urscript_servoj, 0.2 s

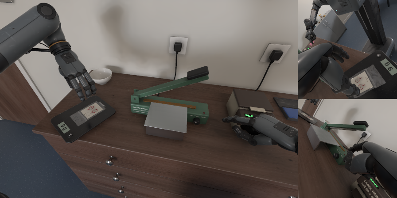R joints -36 91 17 127 -51 18 129, 448 -205 937, 31 30 -90, 67 61 43, 0, tips 35 77 94, 29 110 121, 6 40 65, -13 37 59. L joints 49 80 -27 89 128 -111 -87, 486 365 992, -1 0 -100, 49 87 -1, 80, tips 17 2 124, 28 -95 125, 6 -95 124, -17 -95 121. Torso joints 564. Camera 132 18 1326, 73 16 -67, 22 -98 0
servoj([-0.6252, 1.5855, 0.2995, 2.2248, -0.8971, 0.3163, 2.2521]) # right
rq_move(255) # right
set_thumb([0.035, 0.077, 0.094]) # right
set_index([0.029, 0.110, 0.121]) # right
set_middle([0.006, 0.040, 0.065]) # right
set_ring([-0.013, 0.037, 0.059]) # right
servoj([0.8484, 1.3976, -0.4769, 1.5555, 2.2357, -1.9440, -1.5104]) # left
rq_move(41) # left
set_thumb([0.017, 0.002, 0.124]) # left
set_index([0.028, -0.095, 0.125]) # left
set_middle([0.006, -0.095, 0.124]) # left
set_ring([-0.017, -0.095, 0.121]) # left
set_torso([0.564])

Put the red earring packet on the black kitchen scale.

servoj([-0.6263, 1.5845, 0.3015, 2.2249, -0.8975, 0.3173, 2.2525]) # right
set_thumb([0.035, 0.077, 0.095]) # right
servoj([0.8604, 1.3968, -0.4719, 1.5507, 2.2431, -1.9568, -1.4977]) # left
